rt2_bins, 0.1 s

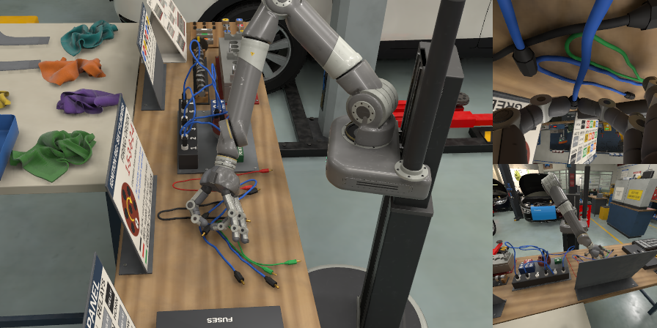R 468 306 37, 11 70 -71, -96 25 9, 9, tips 0 -18 158, 30 102 173, 0 14 160, -30 98 175. Base. Camera 198 1501 1171, 11 -79 -60, -99 -17 3

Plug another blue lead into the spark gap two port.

0 126 128 133 126 127 132 255 128 128 128 128 128 128 128 128 128 128 127 128 128 128 128
